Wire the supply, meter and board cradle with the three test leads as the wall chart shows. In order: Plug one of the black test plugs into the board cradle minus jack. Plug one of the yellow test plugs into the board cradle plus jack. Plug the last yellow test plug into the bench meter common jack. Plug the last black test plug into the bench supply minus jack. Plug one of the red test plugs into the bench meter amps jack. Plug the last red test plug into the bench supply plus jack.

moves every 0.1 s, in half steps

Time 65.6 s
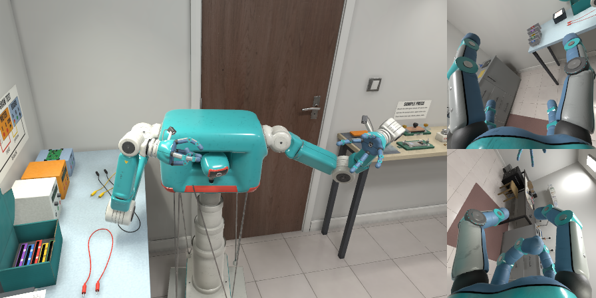C527 R487632489598516491497465406050t500468623i532500623m500532623r517500579e418692496 L619627497424515437435486575126t500573623i573500623m500427623r427500623e639681563

B559549476
B561548476
B560547475
B556546475
B551545474
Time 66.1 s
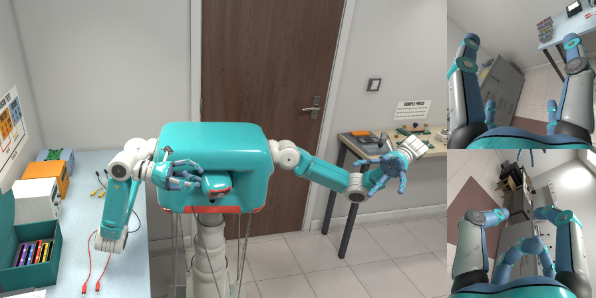C527 R489632454598516491497465406050t500468623i532500623m500532623r517500579e420692462 L621627462424515437435486575126t500573623i573500623m500427623r427500623e641680529

B545544474
L499498502 B536543474
B526543474
B515543474
B503543473
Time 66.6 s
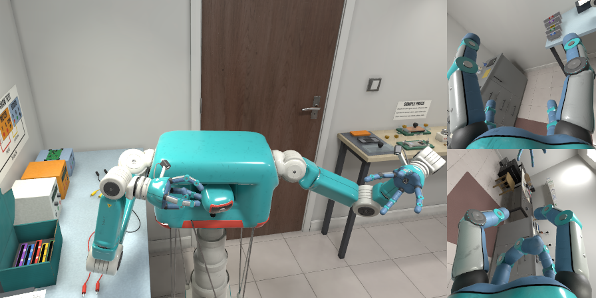C527 R490632436598516491497465406050t500468623i532500623m500532623r517500579e421692443 L622627444424515437435486575126t500573623i573500623m500427623r427500623e642681510

R498496506 B497543468
B495541480
B495539487
B495539472
B495538463
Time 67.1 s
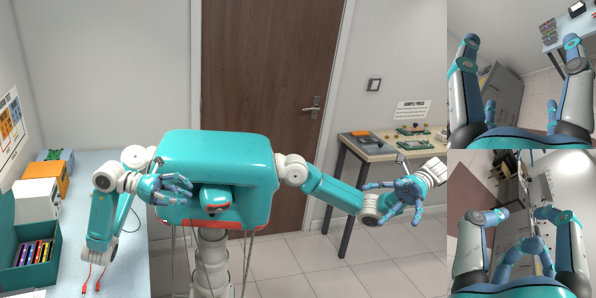C527 R482632437597516481488465407050t500468623i532500623m500532623r517500579e413692453 L615627432418515445443486581126t500573623i573500623m500427623r427500623e641681493

B494536461
B494535452
L498498500 B495534447
B495532443
R500498500 B495530432
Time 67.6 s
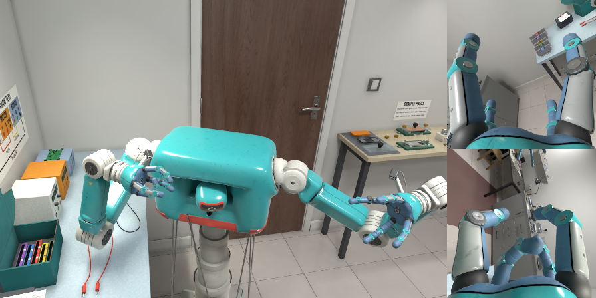C527 R466631445591516461468465412050t500468623i532500623m500532623r517500579e403692474 L594627411408515464462486592126t500573623i573500623m500427623r427500623e634681467

B495528430
L500498500 B495526431
R500498500 B496523426
R498498500 L498498500 B497521424
B497519420
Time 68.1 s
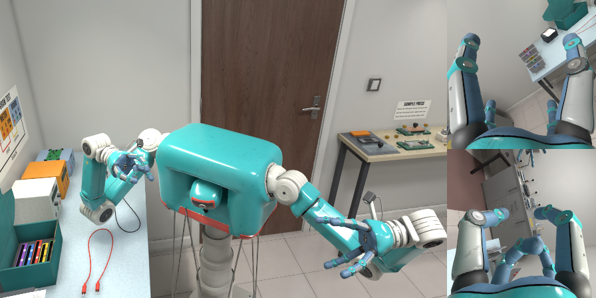C527 R448631460576515437445465424050t500468623i532500623m500532623r517500579e396692505 L562627391401515491489486598126t500573623i573500623m500427623r427500623e616681434

B497517419
B498514425
B500512427
R500498500 B500510426
B500508426
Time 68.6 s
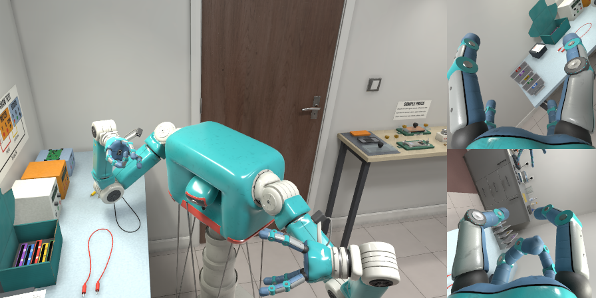C527 R435631478555516418425465443050t500468623i532500623m500532623r517500579e397692537 L524627381403515520518486597126t500573623i573500623m500427623r427500623e589681406

B501506435
B502504445
B503502450
B503501455
B502500461
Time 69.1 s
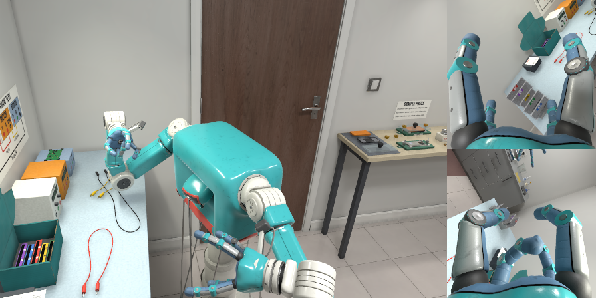C527 R429631492539515409416465458050t500468623i532500623m500532623r517500579e403692558 L498627379409515538536486592126t500573623i573500623m500427623r427500623e564681391

L503498500 B502499470
B502497480
B501497489
R503496500 L504496501
hold
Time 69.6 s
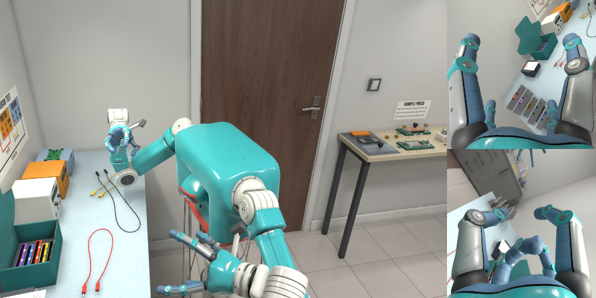C527 R426632498531516406413465465050t500468623i532500623m500532623r517500579e406692564 L486628379412515545543486589126t500573623i573500623m500427623r427500623e556681387

R503498500
hold
hold
hold
B500500500 E499500
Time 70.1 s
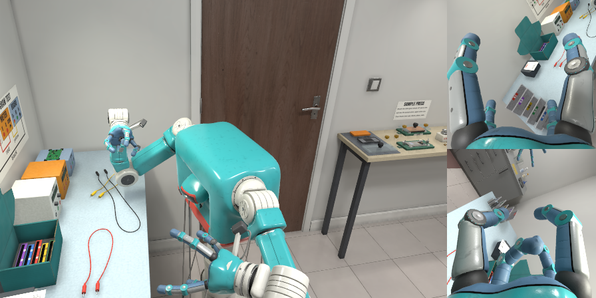C527 R426632498531516406413465465050t500468623i532500623m500532623r517500579e406692564 L487627380412515545543486589126t500573623i573500623m500427623r427500623e555681387

E487498
E463495
E432490
E401486
E375482
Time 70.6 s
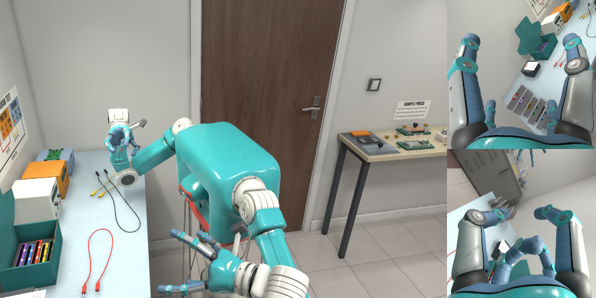C527 R426632498531516406413465465050t500468623i532500623m500532623r517500579e406692564 L487627380412515545543486589126t500573623i573500623m500427623r427500623e555681387

E357480
E349479
E353479
E366481
E389484
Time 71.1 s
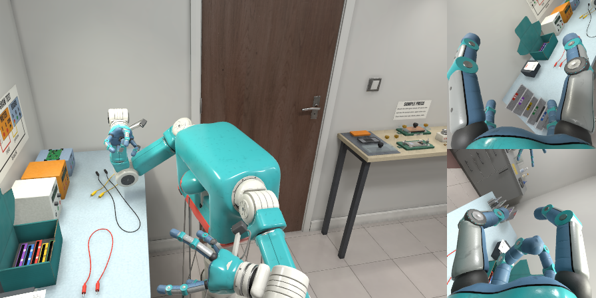C527 R426632498531516406413465465050t500468623i532500623m500532623r517500579e406692564 L487627380412515545543486589126t500573623i573500623m500427623r427500623e555681387

E420489
E454493
hold
hold
hold
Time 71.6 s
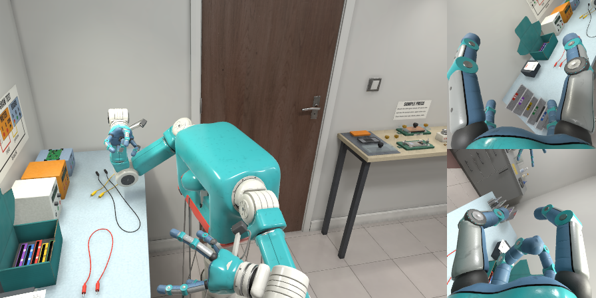C527 R426632498531516406413465465050t500468623i532500623m500532623r517500579e406692564 L487627380412515545543486589126t500573623i573500623m500427623r427500623e555681387

hold
hold
hold
Rt500511500i495500500m500495500
Rt500522500
